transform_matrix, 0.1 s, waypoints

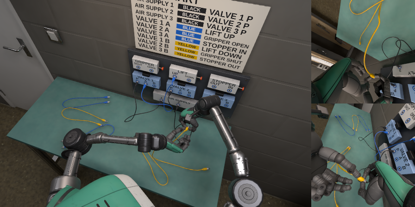R 570 -106 226, -25 -21 -95, 46 84 -30, 1, tips 17 35 106, 19 57 107, 6 46 62, -10 43 56, -22 42 51. L 528 -98 255, 90 -44 -7, 31 50 81, 29, tips 15 -25 124, 24 -69 125, 6 -68 125, -10 -40 66, -22 -39 60. Base. Camera 50 -138 1104, 56 20 -80, 34 -94 -1
right matrix: -0.853 0.457 -0.251 0.570 0.508 0.836 -0.206 -0.106 0.116 -0.303 -0.946 0.226; gripper: 0.001; thumb: 0.017 0.035 0.106; index: 0.019 0.057 0.107; middle: 0.006 0.046 0.062; ring: -0.010 0.043 0.056; little: -0.022 0.042 0.051
left matrix: 0.319 0.308 0.896 0.528 0.747 0.500 -0.438 -0.098 -0.583 0.809 -0.070 0.255; gripper: 0.029; thumb: 0.015 -0.025 0.124; index: 0.024 -0.069 0.125; middle: 0.006 -0.068 0.125; ring: -0.010 -0.040 0.066; little: -0.022 -0.039 0.060
base: 0.000 0.000 0.000

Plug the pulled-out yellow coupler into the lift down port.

right matrix: -0.852 0.459 -0.253 0.570 0.511 0.835 -0.204 -0.106 0.118 -0.303 -0.946 0.225; thumb: 0.018 0.042 0.102; index: 0.020 0.049 0.103; middle: 0.007 0.044 0.063; little: -0.021 0.041 0.052
left matrix: 0.315 0.312 0.896 0.547 0.747 0.501 -0.437 -0.096 -0.585 0.807 -0.075 0.246; gripper: 0.028; middle: 0.006 -0.069 0.125; ring: -0.010 -0.040 0.067; little: -0.020 -0.039 0.059
